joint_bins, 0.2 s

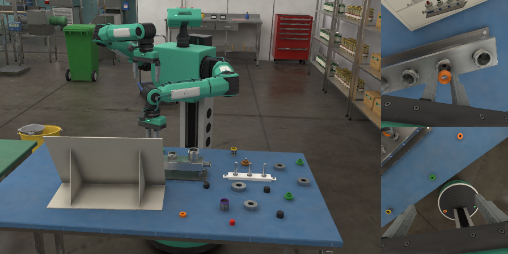R joints 117 2 -89 76 -64 98 -104, 541 106 1202, 0 0 -100, 0 -100 0, 110. L joints 94 35 -95 68 94 -89 33, 738 276 981, 1 0 -100, 0 -100 0, 24. Torso joints 612. Base. Camera 2019 1211 1634, -81 -47 -34, -51 86 2

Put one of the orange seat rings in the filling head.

128 128 128 128 128 128 128 255 127 128 128 128 128 129 128 21 128 128 128 128
